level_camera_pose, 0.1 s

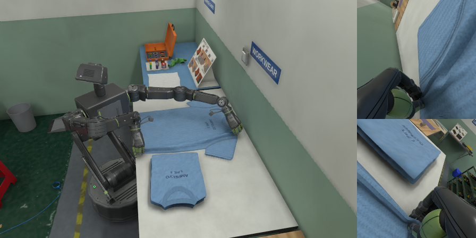R -249 1155 1173, 1 100 0, 26 0 -97, 0, tips 16 29 123, 21 45 124, 3 44 124, -12 47 121, -28 88 110. L 349 1152 1333, 42 91 4, -17 4 98, 0, tips 16 -36 125, 22 -53 126, 7 -50 127, -12 -47 122, -28 -49 110. Base. Camera 1173, -1 61 79, 100 2 0
R438789543501600500526500403000t500500500i500500500m500500500r500500500l500500500 L587788583542591504483504598000t500500500i500500500m500500500r500500500l500500500 B500500500

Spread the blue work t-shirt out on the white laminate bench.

R438788543501600500526500403000t504533486i497482490m502493496l500501500 L588787583542591504483504598000t505460478i497522489m498514492r500499500
